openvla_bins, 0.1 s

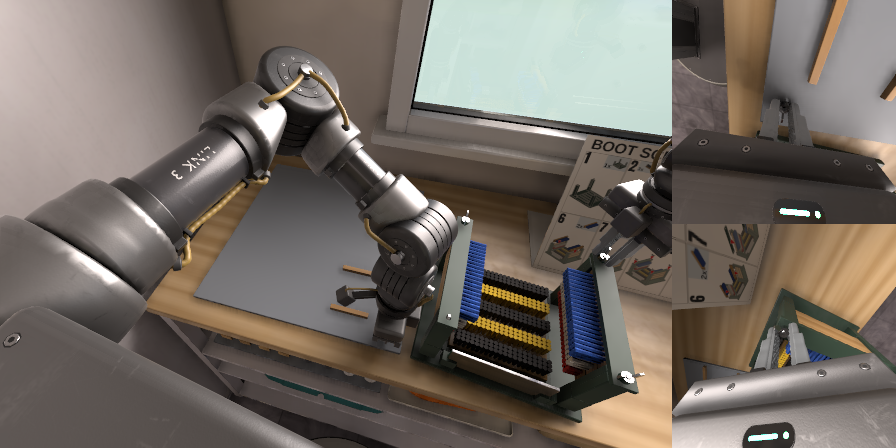R 469 52 550, 0 65 76, 29 72 -63, 15. L 98 209 621, 0 65 76, 29 -72 63, 14. Base. Camera 629, 0 -66 -76

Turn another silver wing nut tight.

128 128 128 128 128 128 26 128 128 128 128 128 128 0 128 128 128
